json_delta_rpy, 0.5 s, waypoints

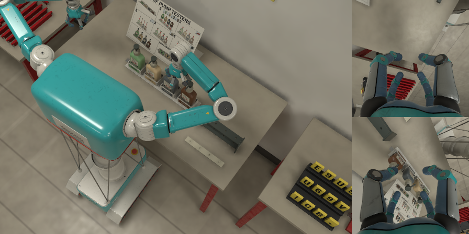R 341 -230 318, 1 1 -100, -9 100 1, 69, tips 0 -41 123, 41 0 123, 0 41 123, -42 0 123. L 351 362 278, -1 1 -100, -49 -87 0, 50, tips 0 31 123, 31 0 123, 0 -32 123, -32 0 123. Base. Camera -433 -655 1796, 37 20 -91, 55 -83 4

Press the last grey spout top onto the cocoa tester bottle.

{"right": {"position": {"x": -13.2, "y": 6.4, "z": 13.3}, "rotation": {"roll": 0.0, "pitch": 0.0, "yaw": 19.9}, "thumb": {"thumb_x": 0.0, "thumb_y": -0.1, "thumb_z": 0.0}, "index": {"index_x": 0.3, "index_y": 0.0, "index_z": 0.0}, "middle": {"middle_x": 0.0, "middle_y": 1.0, "middle_z": -0.1}, "ring": {"ring_x": -0.3, "ring_y": 0.0, "ring_z": 0.0}}, "left": {"position": {"x": 0.0, "y": -0.1, "z": -0.2}, "thumb": {"thumb_x": 0.0, "thumb_y": 0.2, "thumb_z": -0.1}, "index": {"index_x": 0.1, "index_y": 0.0, "index_z": -0.1}, "middle": {"middle_x": 0.0, "middle_y": 0.6, "middle_z": -0.1}, "ring": {"ring_x": -0.7, "ring_y": 0.0, "ring_z": -0.1}}, "base": {"forward": -0.2, "left": 0.0, "turn_left": 0.0}}
